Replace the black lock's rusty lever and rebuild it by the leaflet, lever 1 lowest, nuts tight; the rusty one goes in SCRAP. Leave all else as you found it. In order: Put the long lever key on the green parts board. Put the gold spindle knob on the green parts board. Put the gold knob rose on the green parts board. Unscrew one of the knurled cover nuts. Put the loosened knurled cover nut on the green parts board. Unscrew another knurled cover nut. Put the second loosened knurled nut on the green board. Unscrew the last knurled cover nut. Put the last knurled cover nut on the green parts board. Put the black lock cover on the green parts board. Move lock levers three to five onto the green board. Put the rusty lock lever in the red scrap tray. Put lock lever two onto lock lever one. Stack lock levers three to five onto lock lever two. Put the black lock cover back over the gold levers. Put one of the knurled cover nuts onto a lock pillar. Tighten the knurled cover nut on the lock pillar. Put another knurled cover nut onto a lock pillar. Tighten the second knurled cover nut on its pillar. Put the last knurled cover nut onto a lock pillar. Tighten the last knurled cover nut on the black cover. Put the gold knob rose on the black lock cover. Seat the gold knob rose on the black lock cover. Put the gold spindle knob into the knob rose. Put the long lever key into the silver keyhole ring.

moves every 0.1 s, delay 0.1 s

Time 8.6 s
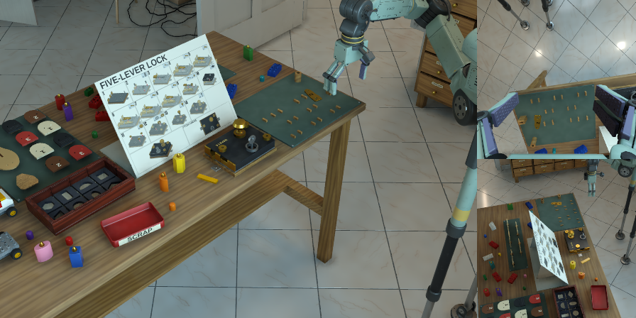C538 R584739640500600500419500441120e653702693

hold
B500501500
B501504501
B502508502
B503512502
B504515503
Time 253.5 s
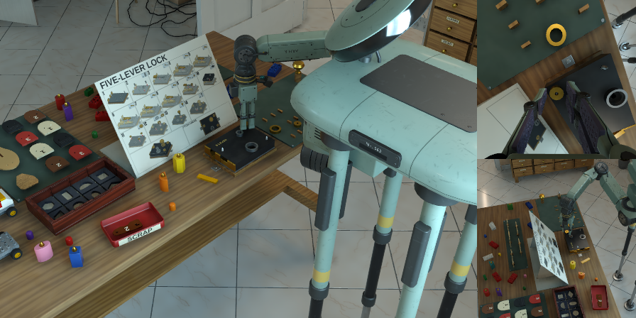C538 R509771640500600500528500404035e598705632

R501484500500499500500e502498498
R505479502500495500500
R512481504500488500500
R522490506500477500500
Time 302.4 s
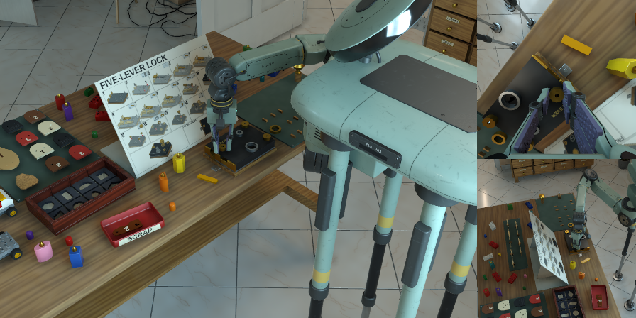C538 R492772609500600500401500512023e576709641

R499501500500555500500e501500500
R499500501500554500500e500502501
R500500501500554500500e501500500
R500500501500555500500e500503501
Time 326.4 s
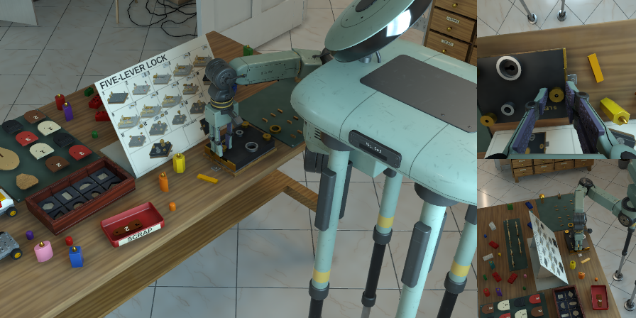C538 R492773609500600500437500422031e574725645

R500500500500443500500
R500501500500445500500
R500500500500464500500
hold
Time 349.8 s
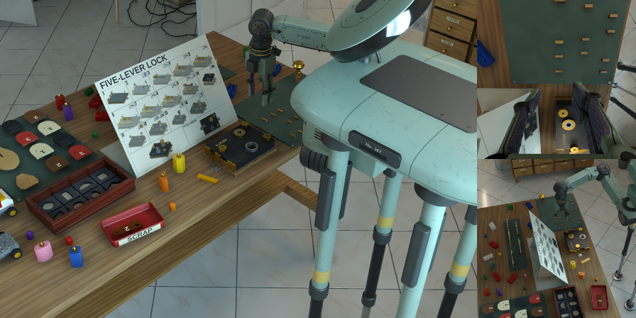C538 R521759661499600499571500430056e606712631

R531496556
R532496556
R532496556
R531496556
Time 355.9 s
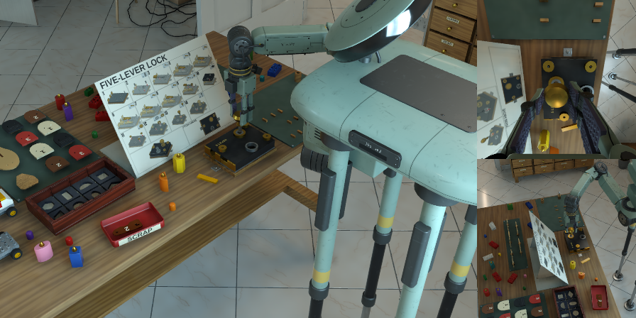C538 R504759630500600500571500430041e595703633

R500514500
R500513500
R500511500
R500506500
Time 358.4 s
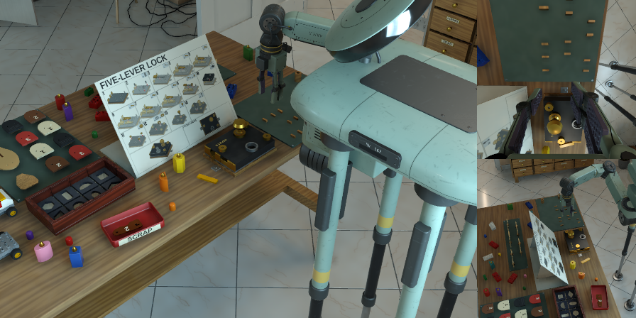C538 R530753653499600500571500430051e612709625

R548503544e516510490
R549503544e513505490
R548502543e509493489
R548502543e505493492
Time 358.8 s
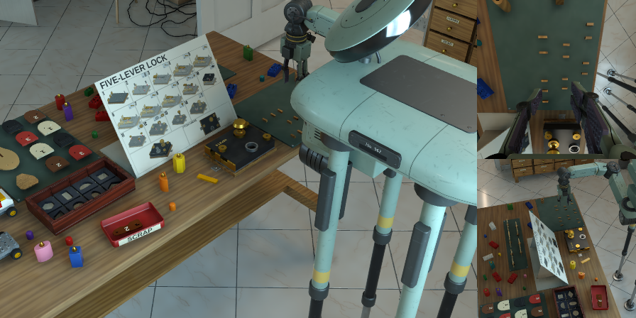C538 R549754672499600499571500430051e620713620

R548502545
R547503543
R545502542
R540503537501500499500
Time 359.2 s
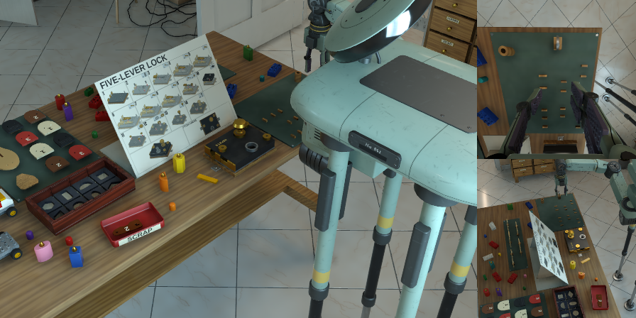C538 R569755690499600499571500430051e621713619

R533504531
R524510523
R515518516
R507525509
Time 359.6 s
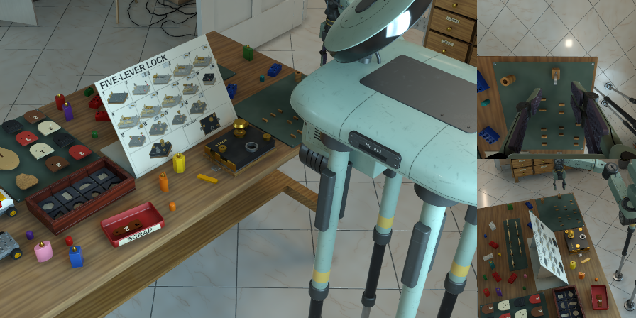C538 R582758702499600499571500430051e619715622

R502528504
R500525501
R499519500
R500510500
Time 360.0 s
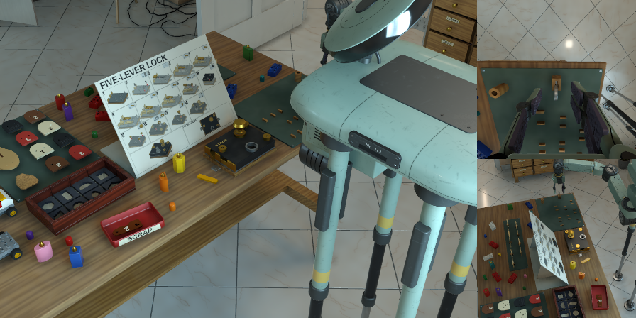C538 R583768704500600500571500430051e620720623

R500505500
hold
hold
hold
R500500500500500500460
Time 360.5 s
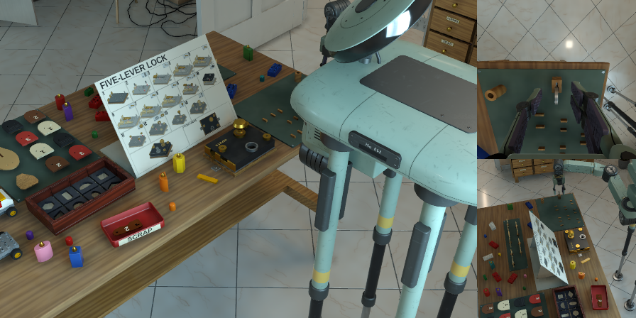C538 R583770704500600500571500430051e621722622

R500500500500500500460
R500500500500500500460
R500500500500500500460
R500500500500500500465
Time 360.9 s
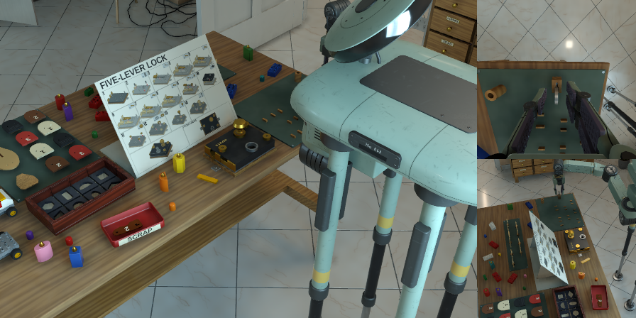C538 R583770704500600500571500430031e621722622

hold
hold
hold
hold
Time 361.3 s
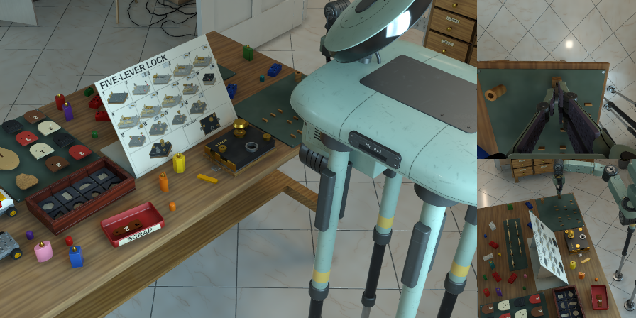C538 R583770704500600500571500430005e621722622

hold
hold
hold
R500495500
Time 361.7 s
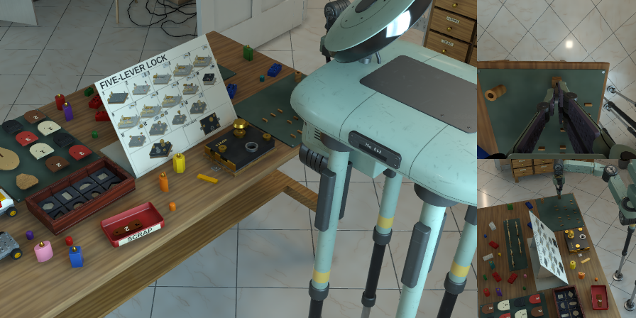C538 R583770704500600500571500430004e621722622

R500487500
R500477499
R499468499
R495467494
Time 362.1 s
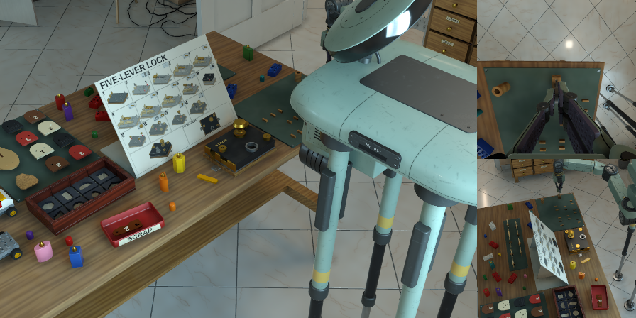C538 R583764703500600500571500430004e620719622

R490473488
R483483478
R474491467
R468496458e512498488
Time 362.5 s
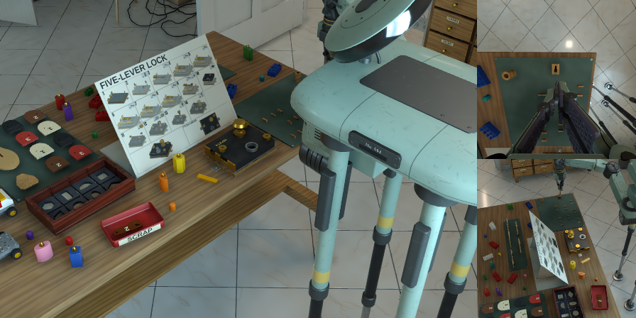C538 R578754697500600501571500430004e620713620

R461497452e511498488
R459498449
R459498449
R459497448
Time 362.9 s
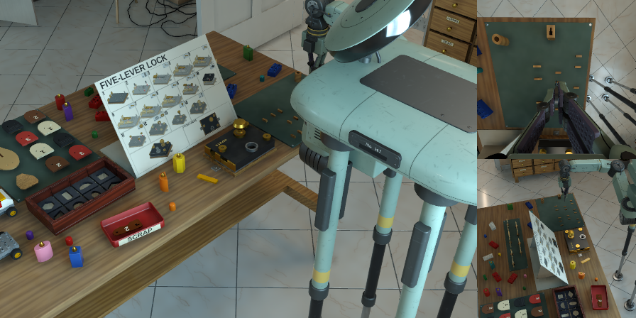C538 R563753677501600501571500430004e625711615

R459497448
R460497449
R460497449
R459497449
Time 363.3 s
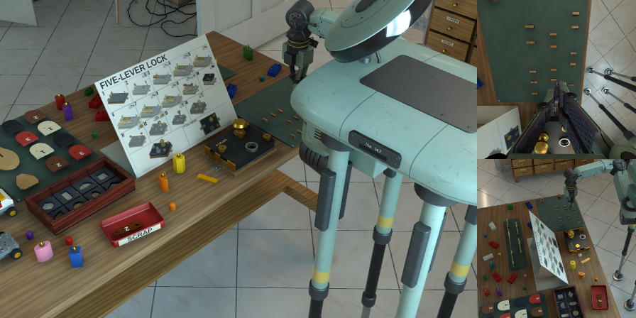C538 R546752655501600501571500430004e625707612

R459498450e486490510
R459497449e481501520
R459497449e477500522
R461497451e472500525
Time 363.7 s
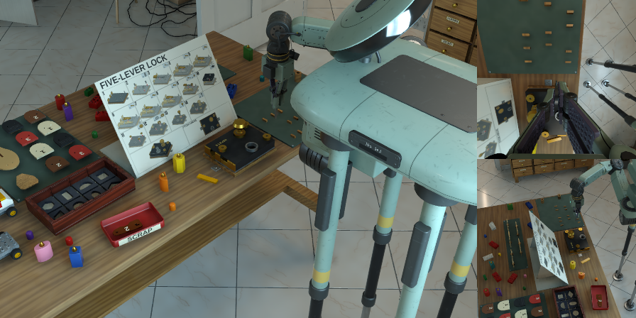C538 R530750634501600501571500430004e619703616

R464497455e469499525
R470500463e472497520
R476504471
R484512481
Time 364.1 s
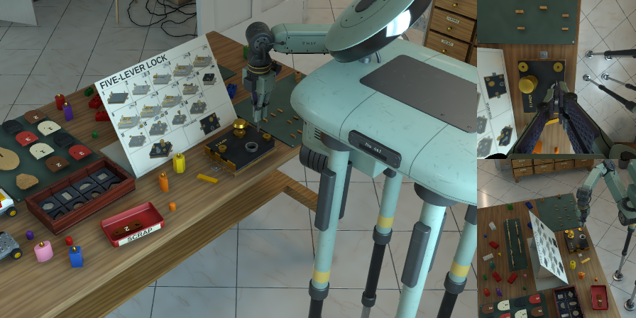C538 R517750616501600501571500430004e607701625

R491522490
R496526496
R499523499
R500517500
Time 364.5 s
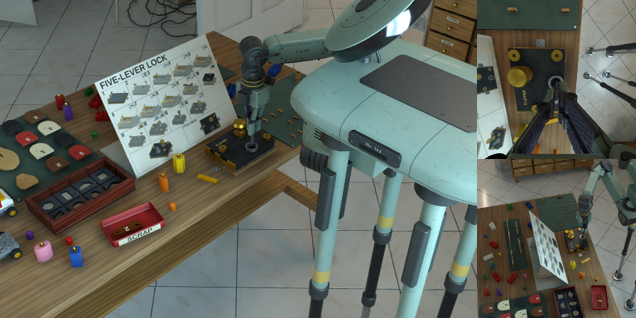C538 R514759612500600500571500430004e603701628

R500514500
R500509500
R500504500
hold
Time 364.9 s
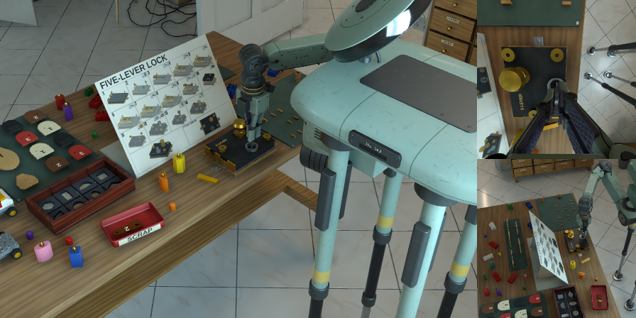C538 R514763612500600500571500430004e603702628

hold
R500502501
R499502501
R499502501500498500500
R499502500
R500502500500501500500
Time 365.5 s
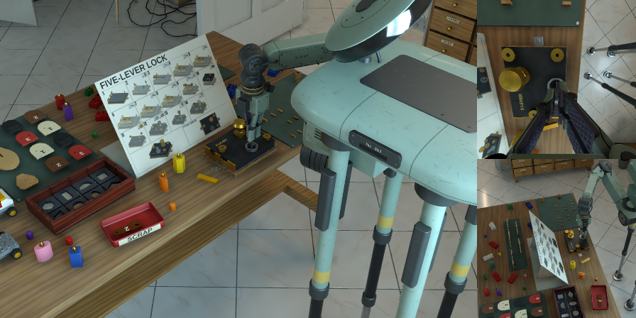C538 R514763612500600500572500430004e602702629

R500502499500504500500
R501502499
R501502499500499501500
R501502500500496500500
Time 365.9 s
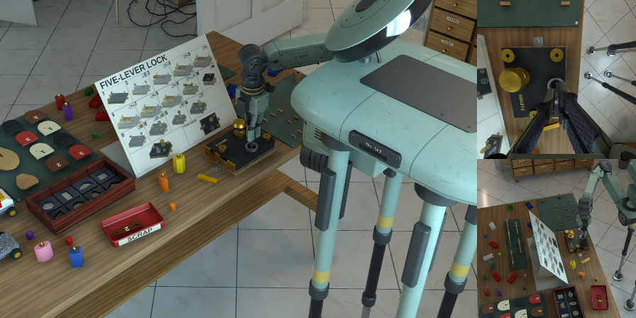C538 R514763612500600500570500428004e602702628

R501502501
R501502501499501500500
R501502502499505500500e501504501
R500502501500503500500
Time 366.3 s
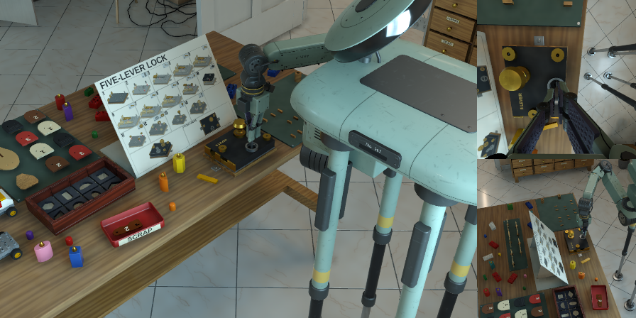C538 R514763612500600500572500430004e603703628

R499502500500499499500
hold
R500502500500499500500
hold
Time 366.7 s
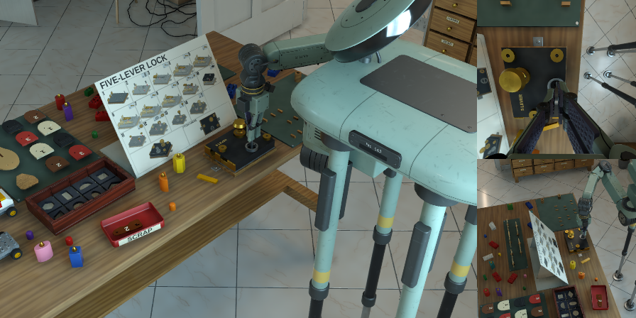C538 R514763612501600500571499429004e602703629

hold
hold
R499502501
R499502501500498500500
R499502500500497500500
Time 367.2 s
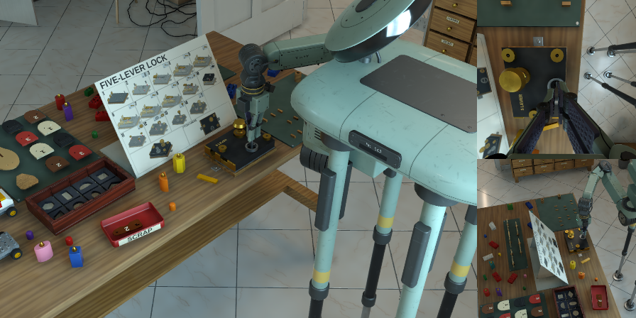C538 R514763612500600500571500429004e602703629

R500500498500501500500
R501499498500505500500
R501500499500503500500
R502500499500499500500
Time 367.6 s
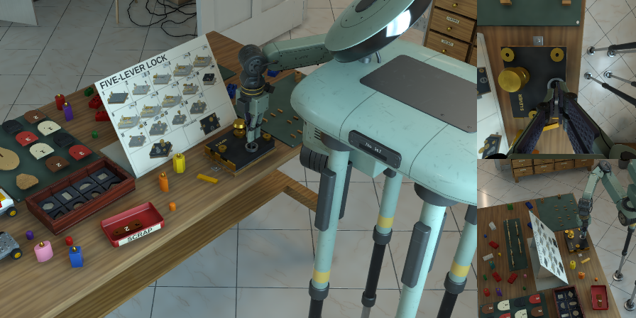C538 R513764612500600500570500429004e602703629

R502500500500496500500
R502500501499496500500
R501500502499501499500
R500500502500505499500
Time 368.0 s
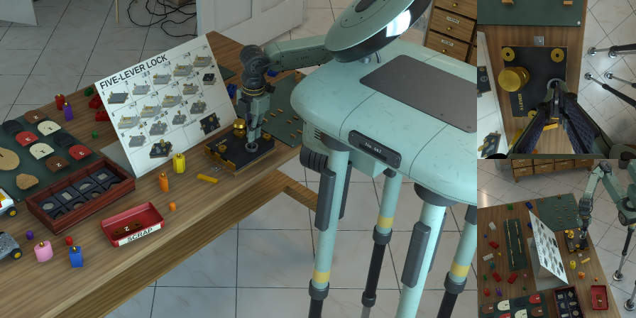C538 R514764612499600500573500431004e603704629

R499500500500503499500
R499500499500499500500
hold
hold
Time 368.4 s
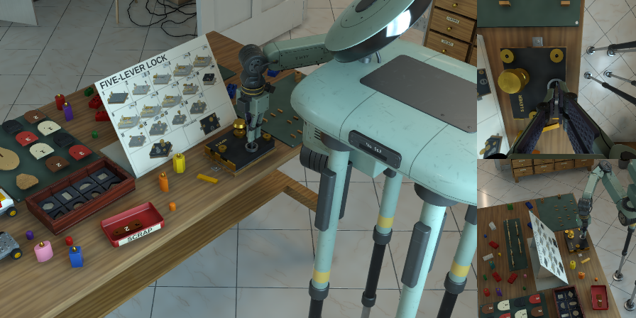C538 R514764612500600500571500429004e603703629

hold
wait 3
R500504500
R500509500
R500510500
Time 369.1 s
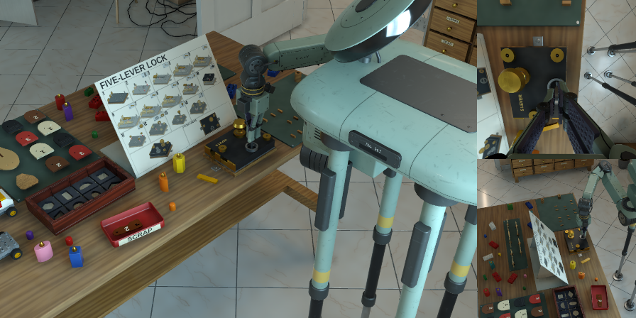C538 R514765612500600500571500429004e603704629

R500509500
hold
hold
R500501500
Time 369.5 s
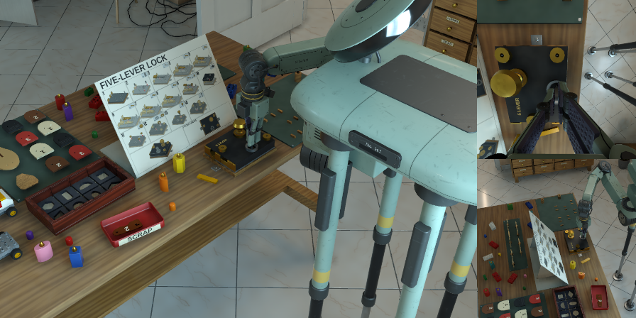C538 R514768612500600500571500429004e602704629

hold
R500501500500500500540
R500501500500500500540
R500501500500500500540
R500500500500500500540
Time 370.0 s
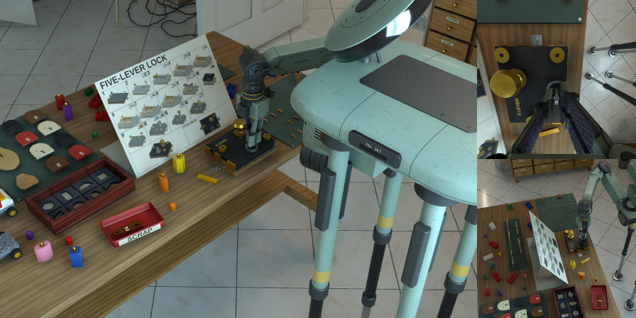C538 R514768612500600500571500429013e602704629

R500500500500500500539
hold
hold
hold
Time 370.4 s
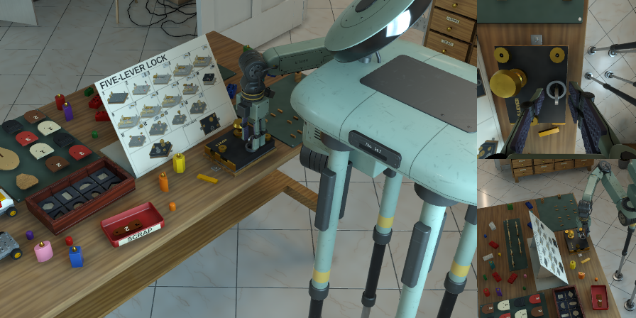C538 R514768612500600500571500429048e602704629

hold
hold
R500498500
R500491500
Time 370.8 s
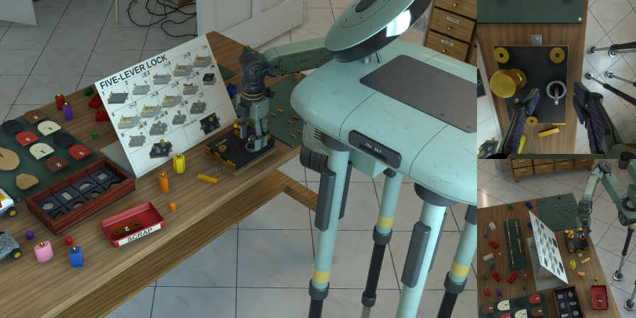C538 R514768612500600500571500429060e602704629

R500481499
R502467498
R505457495e504489491
R513455487e509493490
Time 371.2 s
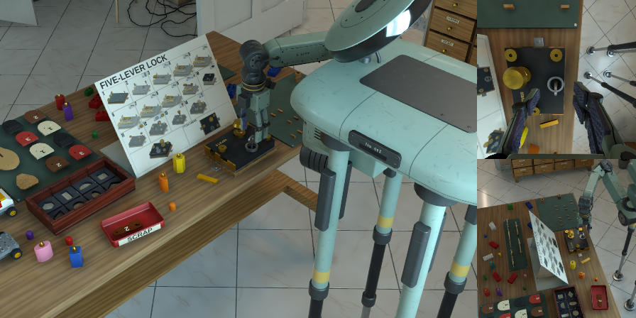C538 R514758612500600500571500429060e603701628

R519459480e512498491
R523467477e514500490
R522475477
R517485483
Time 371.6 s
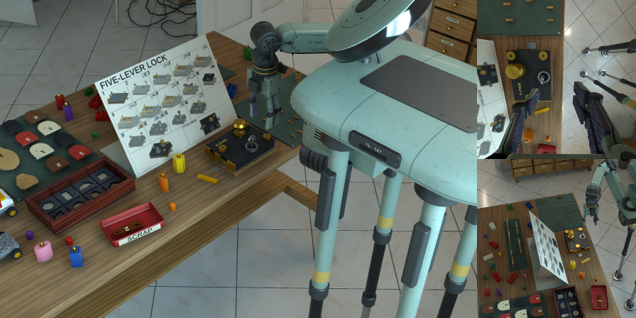C538 R522742604499600501571501429060e608700623

R511490489
R505496495
hold
R500500500
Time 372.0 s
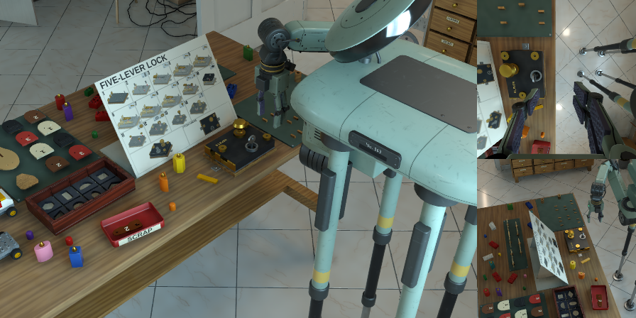C538 R526738600500600500571500429060e612699620

hold
hold
hold
hold
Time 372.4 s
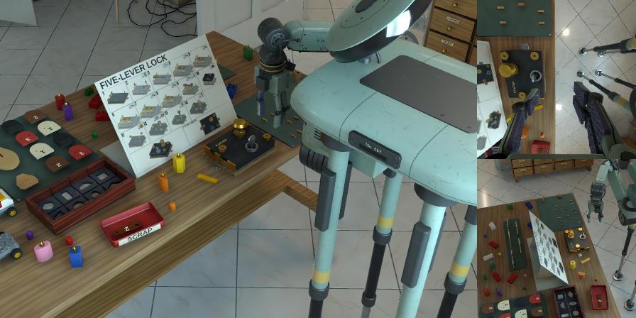C538 R526738600500600500571500429060e611699620

hold
hold
hold
hold
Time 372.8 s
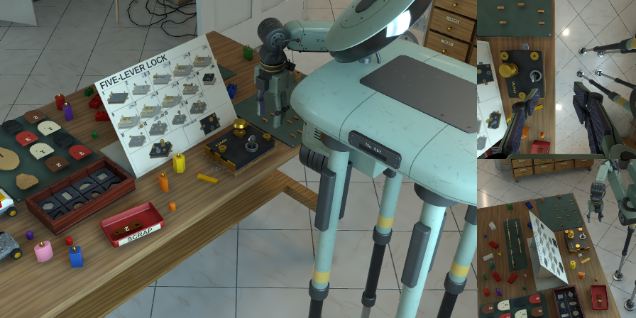C538 R526738600500600500571500429060e611699620

done
